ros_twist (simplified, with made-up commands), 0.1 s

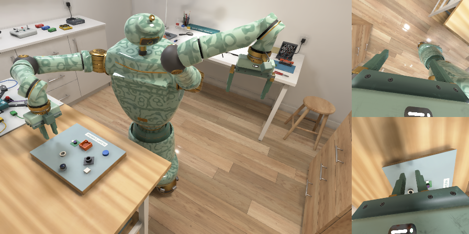R 544 -237 73, 1 0 -100, -95 30 -1, 26. L 338 459 328, 0 0 -100, 0 -100 0, 110. Base. Camera 1012 351 694, -76 -14 -63, -26 96 9

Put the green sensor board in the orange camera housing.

right_twist: {linear: {x: -0.003, y: 0.026, z: 0.005}, angular: {x: 0.00, y: 0.00, z: 0.00}}
right_gripper: {position: 0.026}
left_twist: {linear: {x: 0.000, y: 0.000, z: 0.000}, angular: {x: 0.00, y: 0.00, z: 0.00}}
left_gripper: {position: 0.110}
cmd_vel: {linear: {x: 0.000, y: 0.000}, angular: {z: 0.00}}
